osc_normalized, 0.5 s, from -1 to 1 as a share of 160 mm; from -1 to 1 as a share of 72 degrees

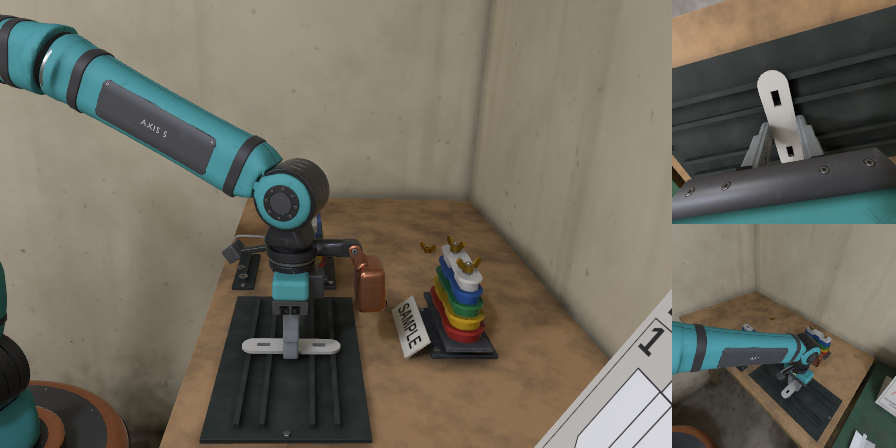R 657 -57 24, 0 0 -100, -20 98 0, 34. Camera 830 -779 465, -15 93 -33, 99 17 3

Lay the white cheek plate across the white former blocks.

[-0.020, 0.155, 0.378, 0.000, 0.001, 0.171, 0.59]
